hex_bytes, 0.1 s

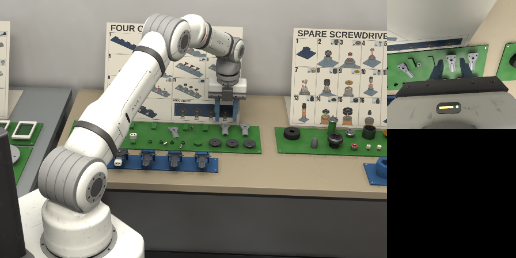R 119 980 1675, 0 100 0, 100 0 -4, 40. Base. Camera 1024, 1 52 85, 100 -2 0

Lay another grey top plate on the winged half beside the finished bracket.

80280185E800800800A24800800800
